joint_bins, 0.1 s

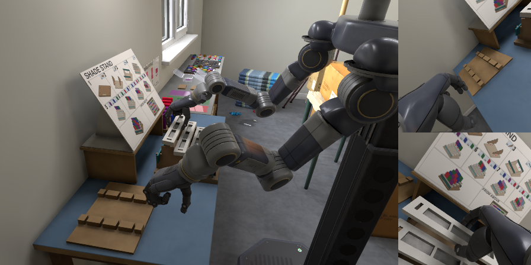R joints 32 38 -57 94 10 -74 34, 584 -138 162, 15 3 -99, 99 -2 15, 39, tips 15 18 125, 23 73 126, 6 73 125, -10 43 56, -19 36 58. L joints -6 36 44 100 3 -101 -48, 503 329 182, 0 0 -100, -98 21 0, 58, tips 15 -10 124, 24 -84 126, 7 -83 126, -10 -40 66, -21 -39 60. Torso joints 623. Base. Camera 391 799 644, 9 -88 -47, -99 -13 5

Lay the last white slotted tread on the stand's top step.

126 128 128 128 127 128 129 63 128 128 128 128 128 128 128 128 128 128 128 128 128 128 128 128 128 128 128 128 128 128 155 128 128 128 128 128 128 128 128 128 128 128 128 128 128 128 128 128 128 128
